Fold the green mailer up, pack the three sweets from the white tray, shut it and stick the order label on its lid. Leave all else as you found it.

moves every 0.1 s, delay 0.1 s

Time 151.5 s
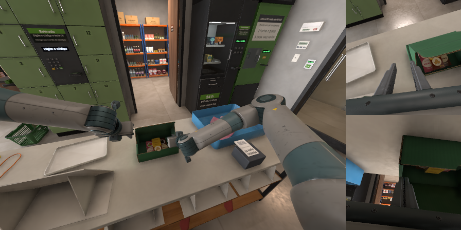C534 R501637387479557580403498476002e591562345 L438609360493584554600504506047e367527295

L505471512484535506508e497481487
L515473512484536506500e509483500
L523474512485536506508
L530477514484536505500
L533481516484536505508
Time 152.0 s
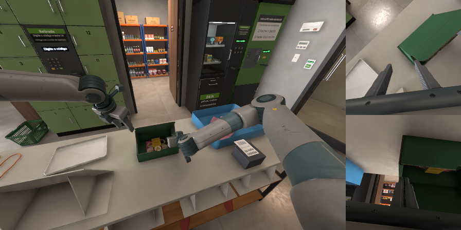C534 R501636387478557579403496476003e591562345 L443599366507594532589508455070e369520293

R501500499 L537486519484536505500
L538492522484536505508
L538498526484536505500e557514547
L538502528484536505508
L538504529485536506500
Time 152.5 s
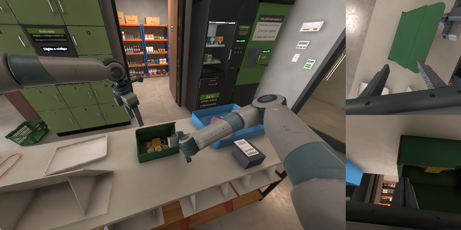C534 R500636387478557579403497475002e591562345 L457596375510599506559499419086e387523309

L537505529485535506503
L533508520487531505500
L528512508490524503500
L520518493494515502500
L514523483e508511506
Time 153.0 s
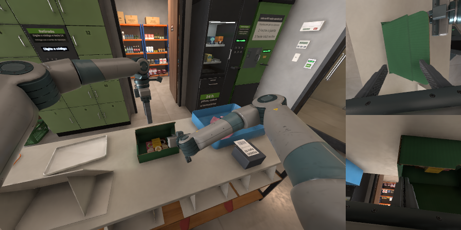C534 R500636386477556579403497475002e591562344 L467600380504599489530488405089e410531321

L508529479e497510503
L505534480500501500500e493512502
L503539487
L500543495500500500492
L498541503499500500500
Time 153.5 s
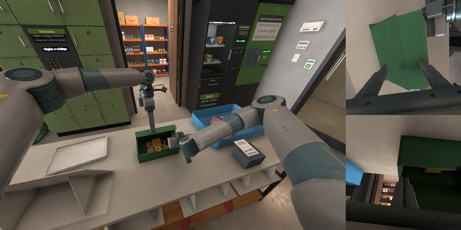C534 R500637387478556580403497475002e591563345 L470612375504599487527486405082e408536323

L496536507498500499486
L496529508
L497522508500500500494
L497515506503500501500
L497511505505500502500
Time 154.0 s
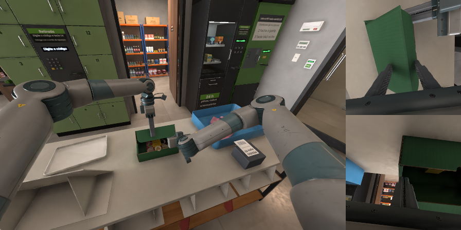C534 R500637387479556580403498476002e590563345 L469622378504599485526485405062e410543325

L498508504
hold
hold
L498503500
hold
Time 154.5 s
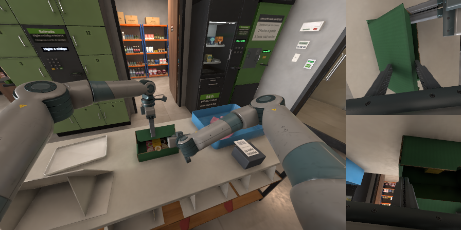C534 R501637387479556580403498476002e590563345 L469623378503599488526488404062e409543325

hold
R499499498499499500522
hold
hold
R499499499500500500500
R501498495
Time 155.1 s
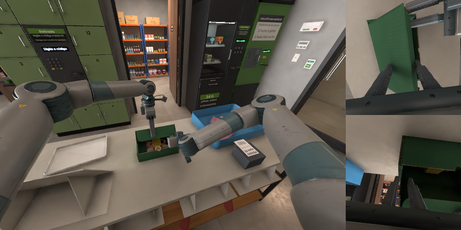C534 R500637387478557580403498475024e590562345 L469623379503599488526488404062e409543325

R504497483
R508495470e504500499
R511494460
R518492463
R535490480e536494486
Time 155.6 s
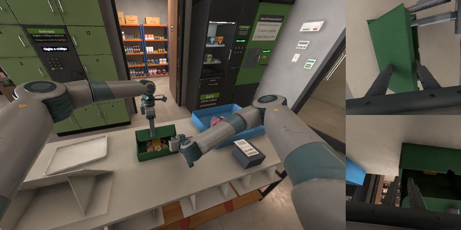C534 R503635377478556580403497475024e592563344 L469623379503599488526488404063e409543325

R549489497e554489477 L498504498503500501500
R552489508e558486473 L499510495510499503500e492491496
R543491509e549489475 L500516491518499506500
R527494506e530494483 L501521488523500507500
Re515497491 L501523487526500507500
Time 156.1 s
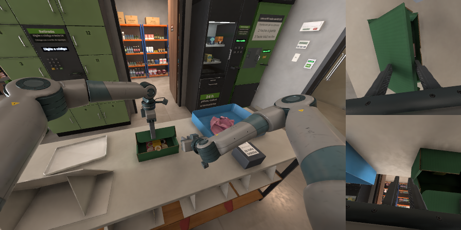C534 R519631378478556580403497476024e610558336 L469625377499600502527503404063e406538323

L501524488526500507500
L501525489525500507500
L501524490524500507500
L501521491518501505500
L501514490504501501500
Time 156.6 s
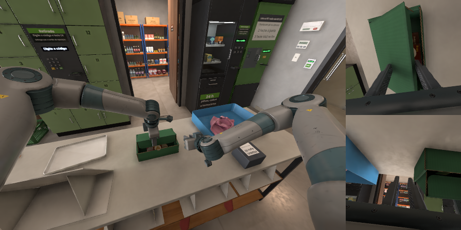C534 R521631378478556580403498476024e612558335 L470634374489593535525537411063e406534322

L502507488489500496506
L503502485479500493500
L503499485474500492514
L504499484473500492500e496518504
L504501485473500492510e500522506
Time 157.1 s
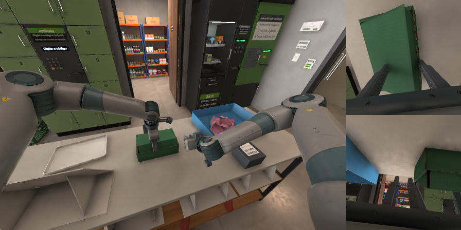C534 R521631378479556580403498476024e612558335 L471636369496599513527514405095e404537322

L504506486474500492500
L503510488477500493505
L502513492483500495500
L501513494
hold
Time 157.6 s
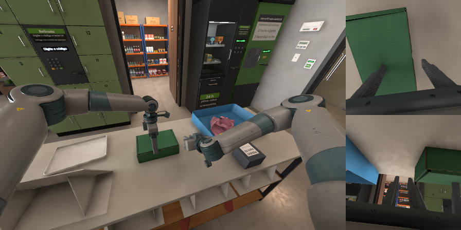C534 R521632378479556580403498476024e612558335 L472639366503599490527489404100e405546324

L500497496
L500475497e500489498
L500460497e501480497
L500459499
L499472498
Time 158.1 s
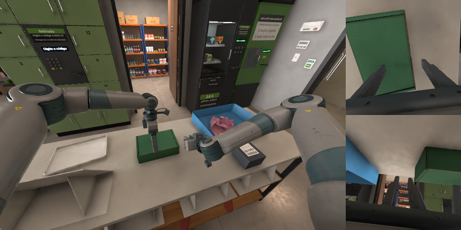C534 R521632378479556580403498476024e611558335 L472630366503599489527488404100e405542323

hold
hold
hold
hold
hold
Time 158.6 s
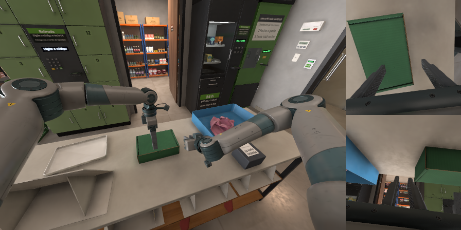C534 R521632378479556580403498476024e611558335 L472628366503599488527488404100e405541323

hold
hold
R499499499
R498499500
L498499499
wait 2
L499499499
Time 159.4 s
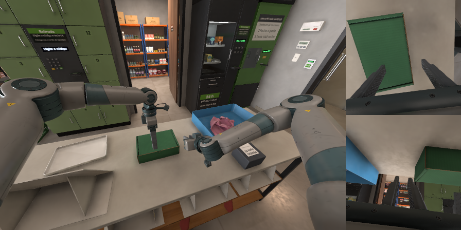C534 R521632378479556580403498476024e611558335 L472628366503599488527488404100e405541323

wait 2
R508490511494508501505 L500476499
R518481523489516502510 L499454498e500477494
R526473533484523504500 L495434497e497466490
R530470533482526505505 L489429495e494463487
R534472528481527505500 L477435490e483467483
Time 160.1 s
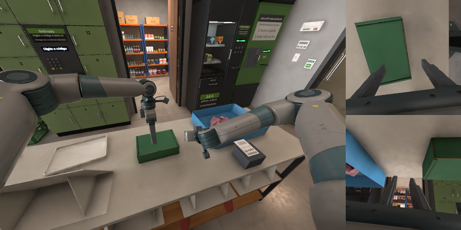C534 R528625388493568573400492498039e612550334 L470611365503599489527488404100e403532320

R538476522480527505505 L465442487500499500500e473472479
R543482513480527505500 L452451482e461478474
R548487505480527505505 L442458478e454481469
R553492495480527505500 L436462476e450485466
R558496489481527505504 L433464475e450487463
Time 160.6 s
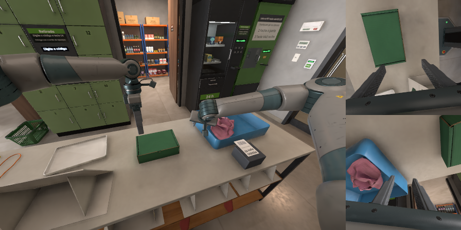C534 R546620392510585552407489535053e616542330 L452593359503599489528488405100e389522309

R560499485481527505500 L432464475e452490462
R562501483481528505505 L435466475e456491462
R561501482480528505500 L448473479
R561500482480527505505 L463481485499499500500
R560501482480527504500
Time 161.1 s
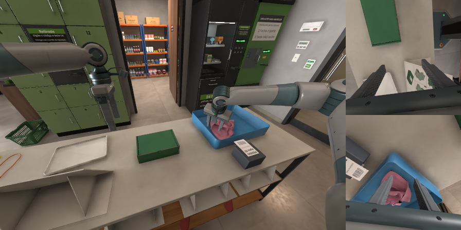C534 R569620386518595524426497567063e626542323 L432583352504599489528488405100e373519296

R560503482480527504505 L490495496
R559505482480527504500e514505488
R559506482481527505505
R558507482481527505500
R556508482481527504503
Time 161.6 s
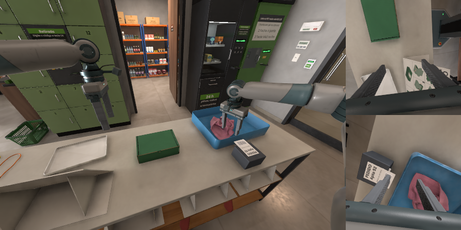C534 R591622379514599493454513588076e632544317 L430582351504599488528488405100e371519295

R549509484483524504500
R540508487486520503500 L500499499
R526505491491513502500
hold
hold
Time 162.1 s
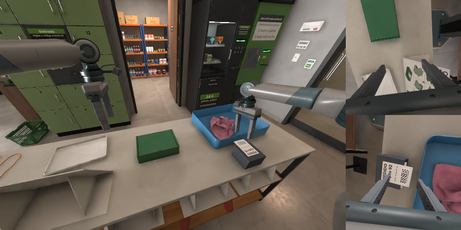C534 R604625376507597476472525593076e635548315 L430582351503599488528488405100e371519295

hold
hold
R500499499
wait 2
R500508496
R501518493
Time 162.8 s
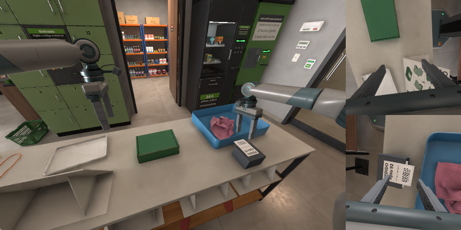C534 R604626376507597476473525593076e635548315 L430582351503599488528488405100e371519295

R502526490
R502529489e502511500
R502527490500500500500e501507500
R501523491e500506501
R501520492
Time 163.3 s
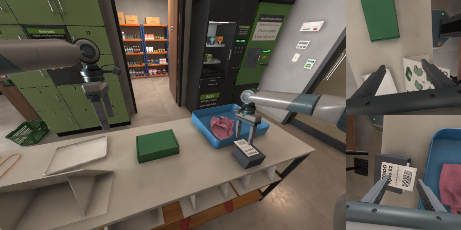C534 R605636372507597475473526593076e636551314 L430582351503599488528488405100e371519295

R501517493
R501513494
R501506495
R501497495
R500490494
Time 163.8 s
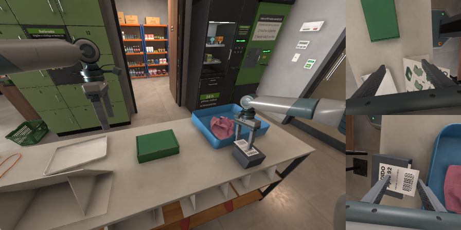C534 R606640370507597475473526593076e637553313 L430582351503599488528488405100e371518295

R501486493
R501485491
R502485489
R502486488
R502487488
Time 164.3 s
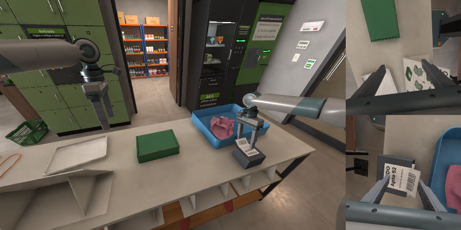C534 R607636368507597476473525593076e640552310 L430582351503599488528488405100e371518295

R502489487
R503491487
R502493488
R500496494
R498499502499500500483
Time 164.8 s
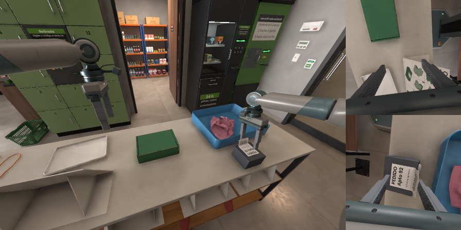C534 R608633364507597476473525593076e642552306 L430582351503599488528488405100e371519295

R496501509
R495503512500500500475
R495503513
R495503513500500500483
R495503513
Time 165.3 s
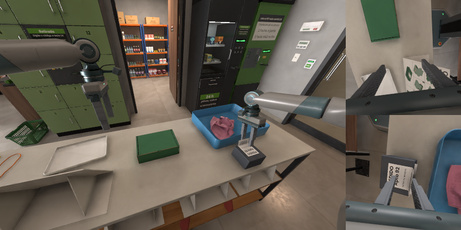C534 R606634369507597475473526593025e639552310 L430582351503599488528488405100e371519295

R495503513
hold
R497500506
hold
R499498500501500500484
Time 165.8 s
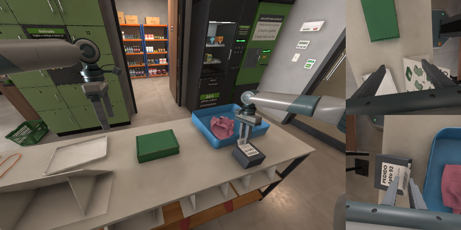C534 R605635372507596475473526593025e637552313 L430582351503599488528488405100e371518295

hold
hold
hold
hold
hold
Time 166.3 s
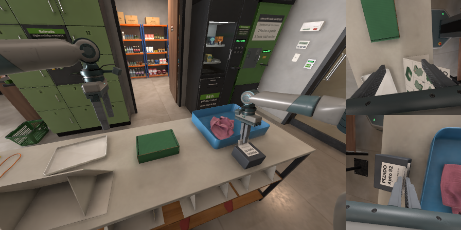C534 R605635372507597475473526593009e637552313 L430582351503599488528488405100e371518295

R499499498500500500492
hold
hold
hold
R500495497
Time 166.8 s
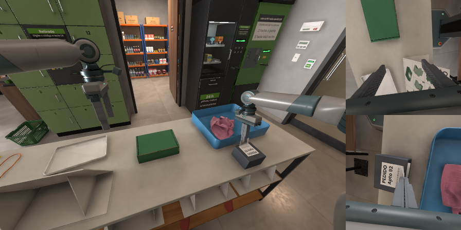C534 R605635372507597475473526593000e637552313 L430582351503599488528488405100e371518295

R501488494e501494498
R502481491e503490495
R503477487e505491493
R503476486
R503475487
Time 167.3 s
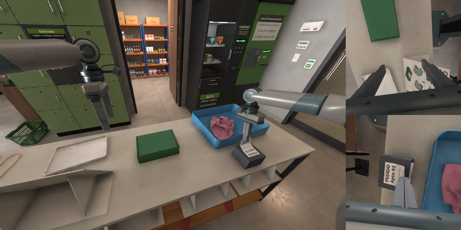C534 R606629369507597475473526593000e639550311 L430582351503599488528488405100e371519295

R503475488
R502474490
R501474491
R501472492
R501468493
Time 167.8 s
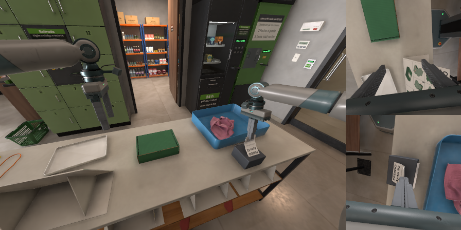C534 R607620366507597475473525593000e642548307 L430582351503599488528488405100e371519295

R501463493
R500463494
R500470495e498487499
R500480496e498491500
R500489497
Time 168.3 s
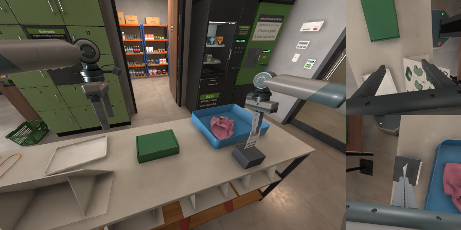C534 R608609364507597475473526593000e642544305 L430582351503599488528488405100e371519295

hold
hold
hold
R477500500500499499500
R455501501500496499500
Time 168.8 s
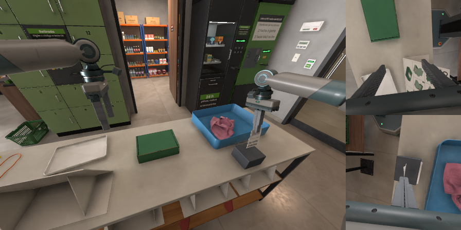C534 R607608364507597475473526593000e642543305 L430582351503599488528488405100e371519295

R440502501498487498500
R438502502497478498500e464489538
R442502502495468497500e459488540
R447502504495463497500e456488540
R451501506495460495500
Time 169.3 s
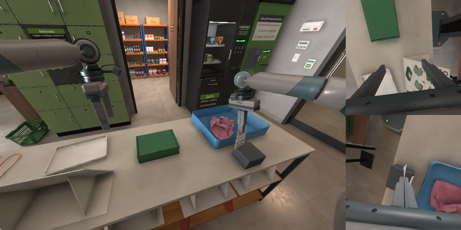C534 R584609366519595475445532577000e630539318 L430582351503599488528488405100e372519295

R453501509496459494500
R455500511496459494500
R455501512497459494500
R455501513497459493500e448485529
R455501514498459493500e446479525
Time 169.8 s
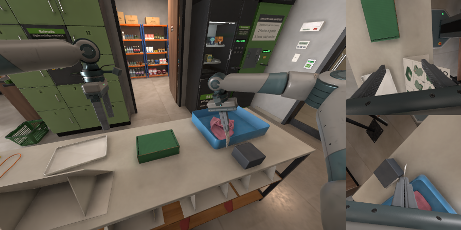C534 R567610371538591486417540538000e613536331 L430582351503599488528488405100e371519295

R455500514498460493500e446480523
R455500515499460493500e450486520
R455500515499461493500e454492518
R455501516500461493500e457495516
R455501515501461494500e460496513
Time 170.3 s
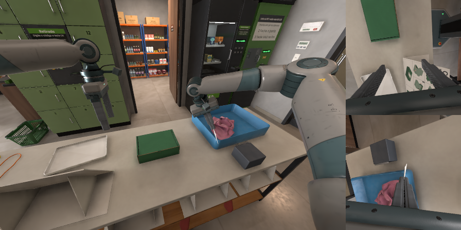C534 R552610376548588505413548496000e595530338 L430582351504599488528488405100e372519295

R455501516502462494500
R455500515503462494500
R455500515504463495500
R455500515504463495500
R455501515504463495500
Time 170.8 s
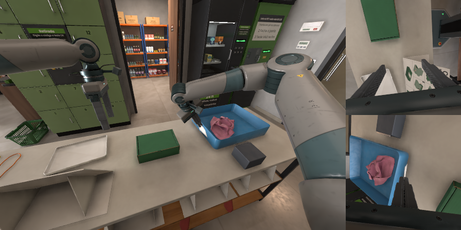C534 R535611382546583531428556458000e583528342 L430582351504599488528488405100e372518295

R454501515504463495500
R454501514505463495500
R453500513505464495500
R454500511505464496500
R454500507505464497500
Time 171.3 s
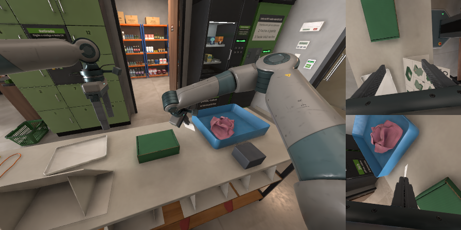C534 R516611389529577556463563432000e576528343 L430582351504599488528488405100e372518295

R454500503506464497500
R454500497506465498500
R454500493506465499500
R454500489506466499500
R453501486506467500500
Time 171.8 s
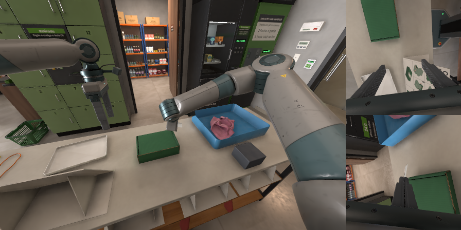C534 R500612388505573568494569427000e575529344 L430582351504599488528488405100e372518295

R448501482505471500500e489503503
R443502479505475501500
R441502477504480501500
R444502477503485501500
R460501483502490501500
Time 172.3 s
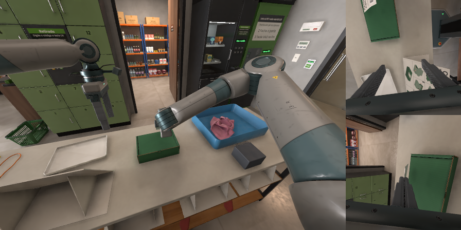C534 R480613381483568571516573433000e568531345 L430582351504599488528488405100e372518295

hold
hold
hold
hold
hold
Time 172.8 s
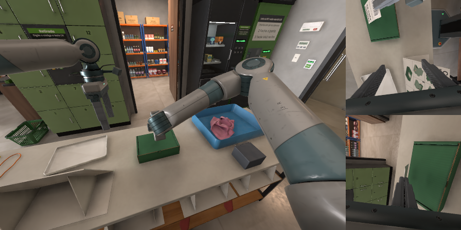C534 R474613379479568571519574435000e564532346 L430582351504599488528488405100e372518295

hold
hold
hold
R502499499
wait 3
R501511500
R501522501e496516505
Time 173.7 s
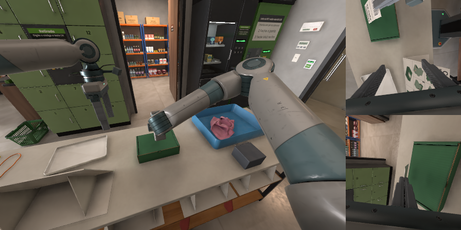C534 R474613379479568571519574435000e564532346 L430582351504599488528488405100e372518295

R502528499e495520506
R503526495
R504522490500500500500
R505521486
R505520485
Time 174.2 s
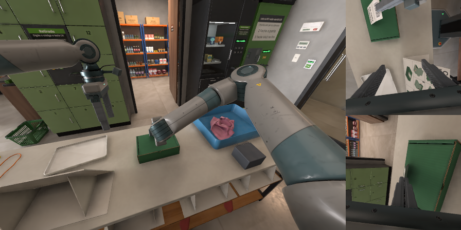C534 R475623378479568570519574435000e563539348 L430582351504599488528488405100e372519295

R505521485
R504522486
R504522487
R504523489e495518503
R503523491
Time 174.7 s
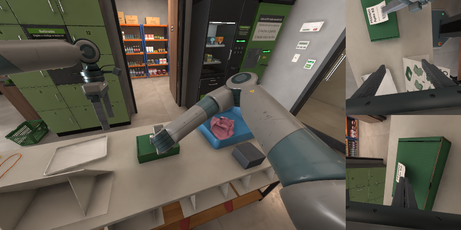C534 R476632373479568570519573435000e561546349 L430582351504599488528488405100e372519295

R503518494
R502512496
hold
hold
hold
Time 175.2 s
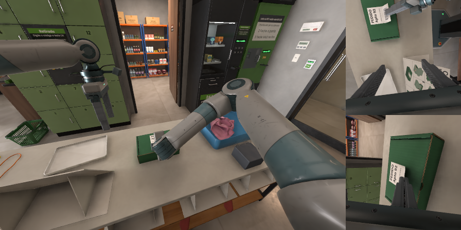C534 R477637372479568571519574435000e560549350 L430582351504599488528488405100e372519295

hold
R501500498499500500512
hold
R501499499
hold
